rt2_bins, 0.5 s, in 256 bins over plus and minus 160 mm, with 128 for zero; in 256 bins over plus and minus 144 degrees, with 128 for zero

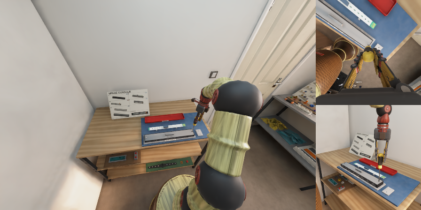R 450 -357 225, 0 0 -100, 41 -91 0, 30. Camera 52 157 901, 69 -28 -67, -38 -93 0

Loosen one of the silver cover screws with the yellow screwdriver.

0 132 126 128 128 128 183 254
